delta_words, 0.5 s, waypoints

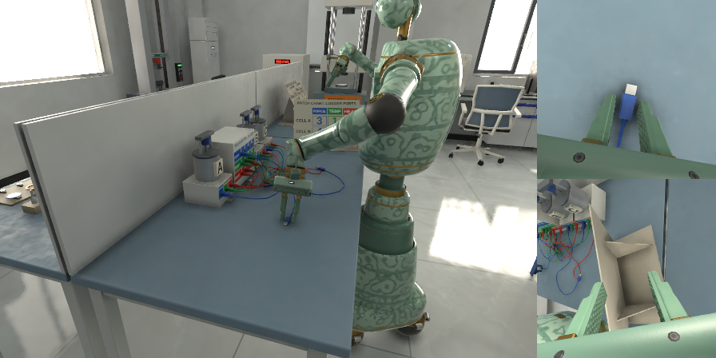R 337 186 1754, -51 75 -42, 1 49 87, 50. L 64 483 815, -14 91 -38, -94 -1 33, 27. Base. Camera 499, 0 40 92, 100 -1 0

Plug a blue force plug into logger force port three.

R right 0 tipaway 0 L left 1 down 2 tipaway 0 close 27 B500500500
